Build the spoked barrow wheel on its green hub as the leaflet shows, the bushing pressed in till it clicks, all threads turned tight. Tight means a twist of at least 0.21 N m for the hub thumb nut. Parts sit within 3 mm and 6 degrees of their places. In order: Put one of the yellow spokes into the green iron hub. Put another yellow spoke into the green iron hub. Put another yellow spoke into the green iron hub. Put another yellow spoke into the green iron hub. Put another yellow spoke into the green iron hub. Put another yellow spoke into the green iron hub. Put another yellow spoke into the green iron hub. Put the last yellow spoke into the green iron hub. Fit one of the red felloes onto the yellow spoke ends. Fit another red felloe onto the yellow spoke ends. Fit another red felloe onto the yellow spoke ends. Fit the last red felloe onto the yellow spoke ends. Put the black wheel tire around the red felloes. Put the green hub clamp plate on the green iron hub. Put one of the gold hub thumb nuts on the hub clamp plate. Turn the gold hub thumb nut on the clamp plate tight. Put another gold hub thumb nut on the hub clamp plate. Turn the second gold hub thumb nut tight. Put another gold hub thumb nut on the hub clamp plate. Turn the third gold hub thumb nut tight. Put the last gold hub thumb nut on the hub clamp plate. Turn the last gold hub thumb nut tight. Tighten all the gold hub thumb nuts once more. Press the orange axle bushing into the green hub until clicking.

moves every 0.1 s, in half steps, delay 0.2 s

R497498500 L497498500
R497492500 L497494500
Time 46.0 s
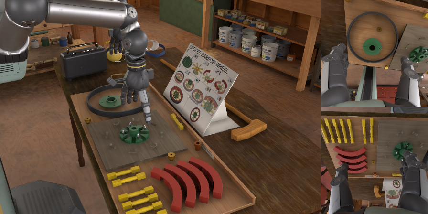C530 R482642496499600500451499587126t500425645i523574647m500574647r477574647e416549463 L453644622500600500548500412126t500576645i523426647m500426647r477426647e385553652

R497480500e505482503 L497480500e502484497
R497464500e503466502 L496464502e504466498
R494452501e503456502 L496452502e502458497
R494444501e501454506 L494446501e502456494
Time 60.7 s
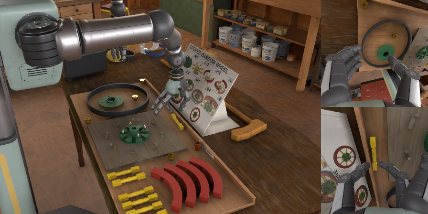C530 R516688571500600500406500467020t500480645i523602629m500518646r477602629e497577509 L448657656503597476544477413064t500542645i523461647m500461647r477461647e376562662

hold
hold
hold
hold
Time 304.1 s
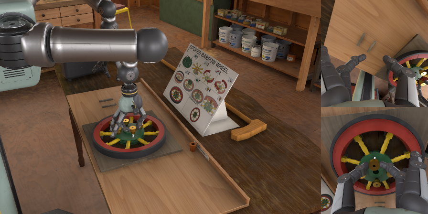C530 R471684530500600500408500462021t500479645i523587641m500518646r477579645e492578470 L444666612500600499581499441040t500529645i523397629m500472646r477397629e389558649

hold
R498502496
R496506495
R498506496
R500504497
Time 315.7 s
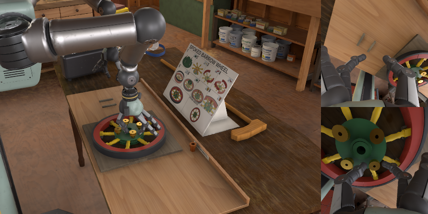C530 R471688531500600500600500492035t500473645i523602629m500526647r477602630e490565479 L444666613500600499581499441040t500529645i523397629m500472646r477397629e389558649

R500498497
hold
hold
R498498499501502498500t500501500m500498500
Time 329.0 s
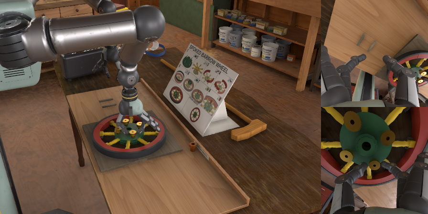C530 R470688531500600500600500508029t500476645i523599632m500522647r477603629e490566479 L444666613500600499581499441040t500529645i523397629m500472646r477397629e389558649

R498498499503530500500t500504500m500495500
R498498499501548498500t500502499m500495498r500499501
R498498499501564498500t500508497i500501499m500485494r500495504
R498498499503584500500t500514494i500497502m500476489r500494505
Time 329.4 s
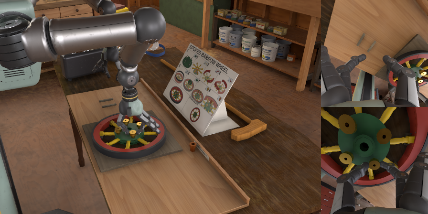C530 R471688531500600500599500489024t500478645i523599632m500520647r477603629e491568478 L444666613500600499581499441040t500529645i523397629m500472646r477397629e389558649

R498498499503600500500t500516494i500494504m500475489r500494505
R497498500503606500500t500517494i500494504m500475489r500494505e502522487 Le504502498
R497498500503608500500t500516494i500497502r500494505
R497498500504608498500i500499500r500493505
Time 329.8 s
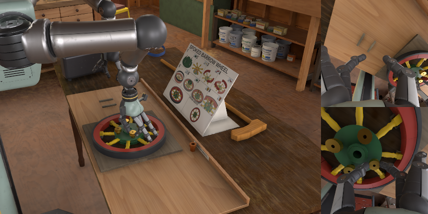C530 R471688530500600500571500430021t500479644i523592638m500518646r477597634e492573474 L444666613500600499581499441040t500529645i523397629m500472646r477397629e389558649

R497498500504610498500i500501499r500493505
R498498499500500500500
Ri500503498r500495503
hold
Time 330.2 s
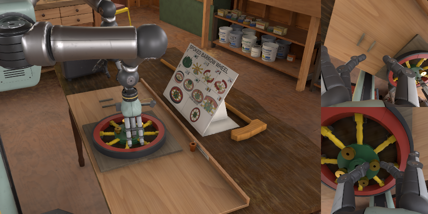C530 R471688530501600500508500400020t500480644i523585642m500518646r477590639e492576472 L444666612500600499581499441040t500529645i523397629m500472646r477397629e389558649

hold
Rr500498501
hold
R490500497t500521490m500466481r500498501
R485500497500498503500t500523489m500463479r500498501
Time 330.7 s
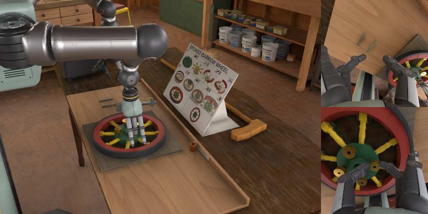C530 R472688531501600500527500404019t500481644i523585642m500518646r477585642e492576472 L444666613500600499581499441040t500529645i523397629m500472646r477397629e389558649

R484500498500500503500t500524489m500462478r500498501
Rr500498501
R484500498500504503500r500498501
R483500496502512501500r500498501
R485498497502516501500
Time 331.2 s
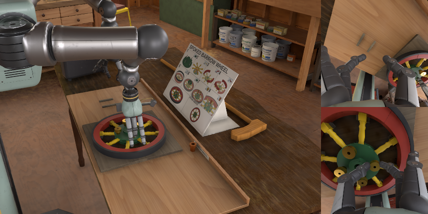C530 R471688531500600500525500403019t500481644i523585642m500518646r477583643e492576472 L444666612500600499581499441040t500529645i523397629m500472646r477397629e389558649

R484500498499516502500
R484500498499518502500
R484498498500518503500
R483500500502518504500
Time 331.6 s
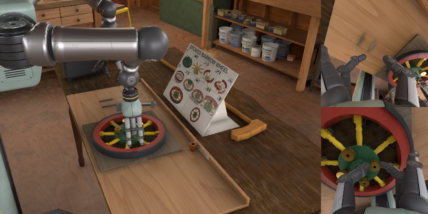C530 R472689530501600500512500401019t500481644i523586642m500518646r477581644e492577472 L444666612500600499581499441040t500529645i523397629m500472646r477397629e389558649

R481500499500520503500
R481498499500516503500
R481500499500510503500
R483500500500508503500
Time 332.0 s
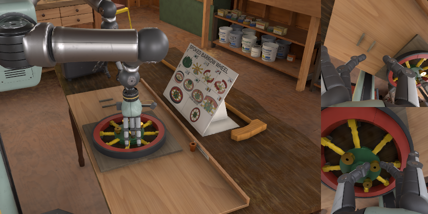C530 R472688530501600500498500400019t500481644i523586642m500518646r477581644e492578471 L444666612500600499581499441040t500529645i523397629m500472646r477397629e389558649

R483500500500506503500
R483500500502506501500
R483500500502506501500
R484500501500510503500
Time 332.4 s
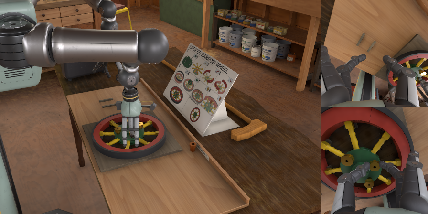C530 R472688530501600500492500400019t500481644i523586642m500518646r477581644e492579471 L444666612500600499581499441040t500529645i523397629m500472646r477397629e389558649

R484500501500514503500
R484500501500518503500
R484500501502518501500e500498503
R487500501502518501500e499500504
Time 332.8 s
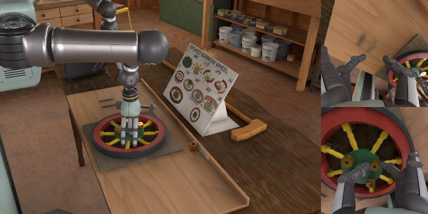C530 R471688530500600500483500401019t500481644i523586642m500518646r477581644e492579471 L444666612500600499581499441040t500529645i523397629m500472646r477397629e389558649

R487500501502518501500
R487500501502518501500
R489500502502518501500
R490500500500518503500
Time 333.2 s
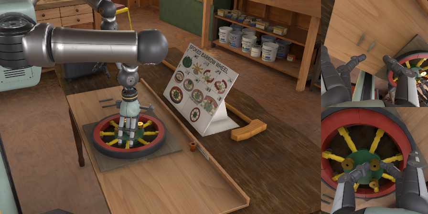C530 R471688530501600500469500405019t500481644i523586642m500518646r477581644e492580470 L444666612500600499581499441040t500529645i523397629m500472646r477397629e389558649

R490500500500520503500
R490500500502520501500
R492500501502520501500
R492500501500516500500
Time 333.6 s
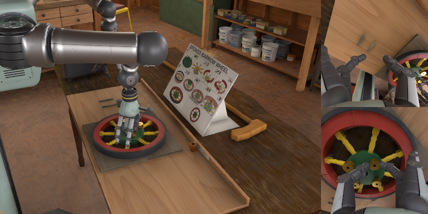C530 R470688530500600500456500410020t500480644i523586642m500518646r477581644e492581470 L444666612500600499581499441040t500529645i523397629m500472646r477397629e389558649

R492500501500512500500
R493500500502510501500
R494500501502508501500
R494500501502508501500
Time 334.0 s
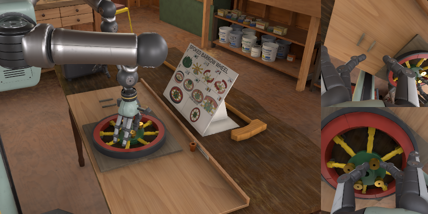C530 R470688530500600500447500415020t500480644i523586642m500518646r477581644e492581470 L444666612500600499581499441040t500529645i523397629m500472646r477397629e389558649

R493500500500508500500
R493500500500510500500
R494500501502514501500
R494500501502514501500
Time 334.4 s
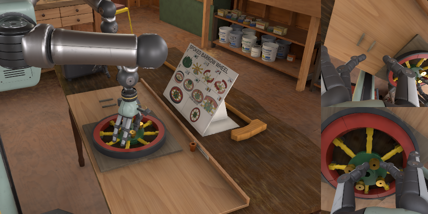C530 R470688530500600500442500418020t500480644i523586642m500518646r477581644e492582470 L444666612500600499581499441040t500529645i523397629m500472646r477397629e389558649

hold
hold
Rt500519492i500502499m500471485r500498501
R497500498t500513495i500500499m500479491r500496501
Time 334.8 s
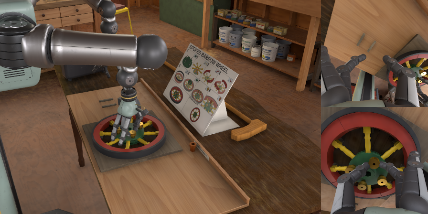C530 R470688531500600500437500423019t500480644i523586642m500517646r477581644e492582470 L443666613500600499581499441040t500529645i523397629m500472646r477397629e389558649

R497500498500502500500t500511497i500501499m500482493r500497501
R497500498500504500500t500512496m500480492
R497500498500506500500t500516494i500497502m500477489r500499500
R497500498500510500500t500519493i500496502m500473487
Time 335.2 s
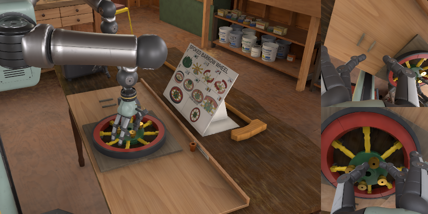C530 R469688531499600500435500424020t500479645i523587641m500517646r477578645e492582470 L444666613500600499581499441040t500529645i523397629m500472646r477397629e389558649

R497500498500516500500t500521491i500497502m500470484
R497500498501518498500t500524489m500467482r500501500
R498500496501518498500t500526488i500499500m500465480
R498498496500520500500i500500499
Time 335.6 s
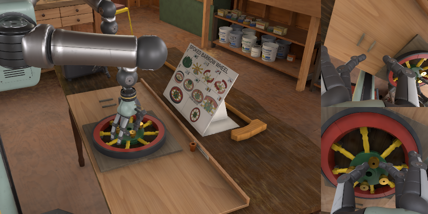C530 R469688531500600500428500431018t500480644i523584643m500515645r477577645e492583469 L444666613500600499581499441040t500529645i523397629m500472646r477397629e389558649

R499498494500520500500
R499500494500520500500i500498501
R500500493500520500500i500495502
R500498493500516500500
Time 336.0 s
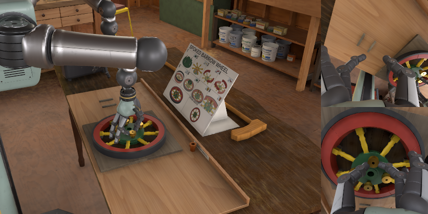C530 R469688531500600500419500442017t500480644i523583643m500514645r477578645e492584469 L443666613500600499581499441040t500529645i523397629m500472646r477397629e389558649

R500500493500510500500
R500500497500496500500
hold
hold
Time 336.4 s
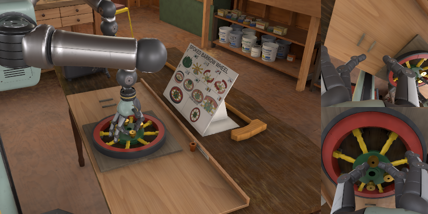C530 R469688531499600500416500446016t500480644i523578645m500514645r477578645e492585469 L443666613500600499581499441040t500529645i523397629m500472646r477397629e389558649

R499498494
hold
R503498492t500513495m500482492
R505496489500498497500t500501500m500499500
R506494487500496497500t500499500m500501500
R506496487498496499500
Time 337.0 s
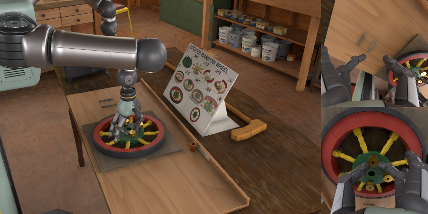C530 R469688531499600500417500445017t500480644i523578645m500515645r477578645e492584469 L443666613500600499581499441040t500529645i523397629m500472646r477397629e389558649

R505498489498492499500t500500499m500500499
R503498492498484499500m500500499
R502498494500462500500t500497499i500502499m500504499r500502499
R501498496498430499500t500495499i500512494m500509500r500513493
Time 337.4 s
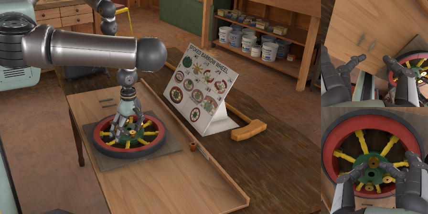C530 R470688530500600500420500440024t500476645i523578645m500517646r477578645e492584469 L443666613500600499581499441040t500529645i523397629m500472646r477397629e389558649

R500498497498422499500t500494500i500517491m500510501r500518489
R500498500497436500500t500496500i500514492m500507501r500519488
R500498500499462502500t500499501i500513491m500502501r500513491
Rt500501500i500509493r500508494
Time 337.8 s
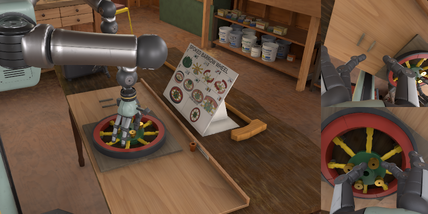C530 R470688530500600500460500408038t500471644i523592638m500526646r477594636e492581470 L444666612500600499581499441040t500529645i523397629m500472646r477397629e389558649

Ri500508494r500504496
Rt500501500
Ri500502498r500502498
R500500497t500503500m500497500
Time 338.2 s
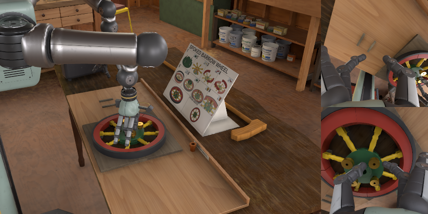C530 R470688530500600500467500406037t500471645i523601631m500526647r477600631e492581470 L444666613500600499581499441040t500529645i523397629m500472646r477397629e389558649

R502502497t500504500m500495500
R504504498t500504500m500495500
Rt500504500m500495500
R500498497501500498500t500504500m500495500
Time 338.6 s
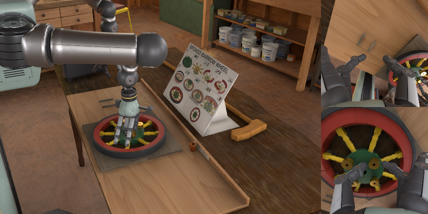C530 R470688530500600500467500406032t500474645i523600632m500523647r477600631e492581469 L443666613500600499581499441040t500529645i523397629m500472646r477397629e389558649

Rt500504500m500495500
R498498499500502500500t500504500m500495500
Rt500499500m500499499
Rt500509497i500501499m500484494r500501499
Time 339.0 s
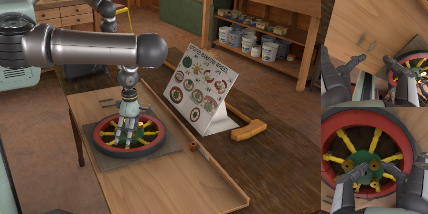C530 R471689530501600500466500406024t500478645i523600632m500519647r477600631e492581469 L443666613500600499581499441040t500529645i523397629m500472646r477397629e389558649

Rt500518493i500498501m500470486r500498502
R498498499500504500500t500525488i500495504m500461478r500495504
R498498499501506498500i500494505r500493505
R498498499501510498500t500525488i500495503r500493505
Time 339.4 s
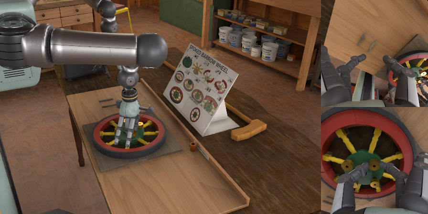C530 R471689530500600500465500406020t500480644i523596635m500517646r477598633e492581469 L444666612500600499581499441040t500529645i523397629m500472646r477397629e389558649

R498498499500516500500i500497502r500493505
R498498499500520500500i500497502r500493504
R498498499503520500500t500524489i500494503r500493504
R498498499503516500500
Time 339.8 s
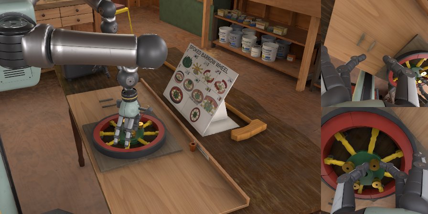C530 R471689530501600499455500411019t500480644i523591639m500517646r477590639e492582469 L444666613500600499581499441040t500529645i523397629m500472646r477397629e389558649

R498498499500512500500r500494503
R498498499500498500500i500495503r500494503
Ri500494503r500494503
hold
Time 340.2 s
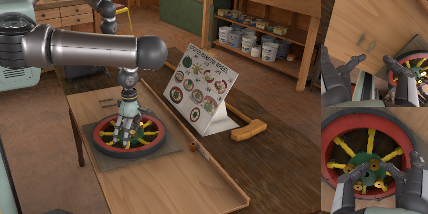C530 R471689530501600500450500413019t500480644i523584642m500517646r477582643e492583469 L444666613500600499581499441040t500529645i523397629m500472646r477397629e389558649

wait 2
Rt500518493m500472487
R500496497t500505498m500491497
R500494497t500499500i500501500m500500501r500501500
R498492499m500501500
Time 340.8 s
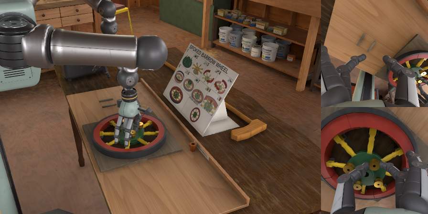C530 R471689530500600500451500413021t500479644i523579645m500518647r477579645e492582469 L444666613500600499581499441040t500529645i523397629m500472646r477397629e389558649

R498486499t500499500
R497480498m500500499r500499500
R498474496t500497500i500499500m500502499r500499500
R498472499t500493500i500508495m500508499r500508495
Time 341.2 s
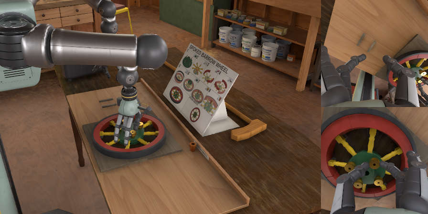C530 R471686530501600500451500413023t500478644i523580645m500519647r477580645e492581468 L444666613500600499581499441040t500529645i523397629m500472646r477397629e389558649

R494480513500510500500i500513492m500508500r500514492
R486492530500522500500i500516491r500514492
R475496556502536501500i500515490r500513491e493488566
R468500576503548500500i500511492r500511492e487488584
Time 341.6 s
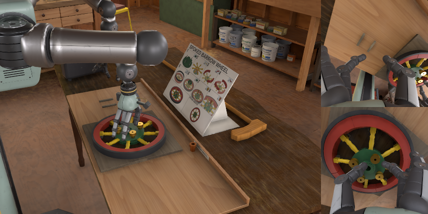C530 R469682533500600500444500417036t500472644i523591638m500526646r477591638e492580471 L444666612500600499581499441040t500529645i523397629m500472646r477397629e389558649

R469506578501550498500r500509493
R471518565502544501500t500500501i500503497
R481524541503528500500i500502498
R492526519501514498500
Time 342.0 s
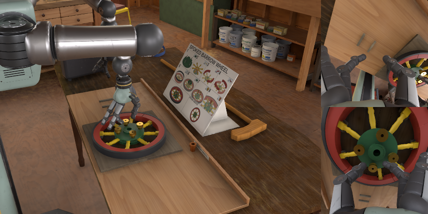C530 R463684549500600500419500441038t500471644i523601631m500527646r477602630e488581488 L443666613500600499581499441040t500529645i523397629m500472646r477397629e389558649

R497516505i500504497
R498506499
Ri500502498
hold
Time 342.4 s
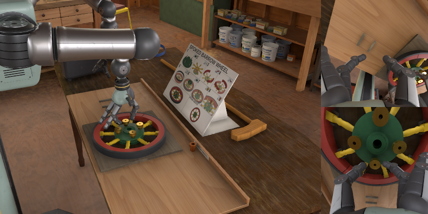C530 R461688552500600500415500447038t500471645i523602630m500527646r477602629e487584491 L444666612500600499581499441040t500529645i523397629m500472646r477397629e389558649

hold
R498502496t500504500m500497500
R498504496502502501500t500506500m500495500
R498502496
Rt500506500m500495500
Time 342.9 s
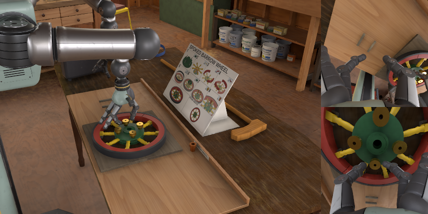C530 R461688552500600500415500447036t500473645i523602629m500526646r477602629e487585491 L443666613500600499581499441040t500529645i523397629m500472646r477397629e389558649

Rt500506500m500495500
Rt500506500m500495500
Rt500501500m500495500
R500498497500502500500t500506498i500499501m500492498
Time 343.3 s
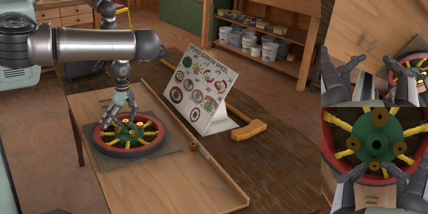C530 R461689552500600501415500447024t500479645i523602629m500520647r477602629e487585490 L443666613500600499581499441040t500529645i523397629m500472646r477397629e389558649

Rt500516493i500495504m500478490r500497502
R500500497500502500500t500525488i500494505m500465481r500494505
R500500497500504500500t500526487i500494505m500463479r500494505
R500498497500508500500t500526487i500494505m500463479r500494505
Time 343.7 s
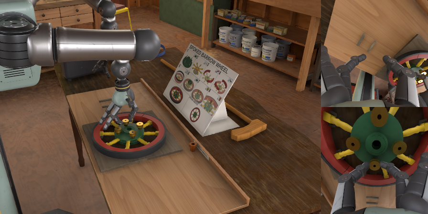C530 R461689552500600500414500448020t500481645i523599632m500518646r477599632e487585490 L443666613500600499581499441040t500529645i523397629m500472646r477397629e389558649

R498498496500514500500t500526488i500494505r500494505
R497498498500518500500i500493505r500493505
R497498498501518498500i500493504r500493505
R497496498501518498500
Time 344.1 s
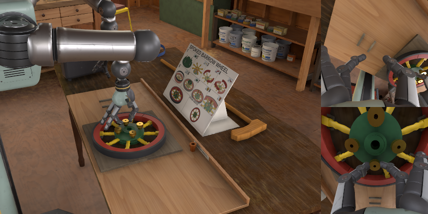C530 R461689552499600500410499457019t500481644i523593638m500518646r477593637e487586490 L444666613500600499581499441040t500529645i523397629m500472646r477397629e389558649

R500496497502520501500i500495503r500496502
R498498499502520501500i500493504r500498501
R498498499501520498500
R500498497501520498500r500496502e499488509
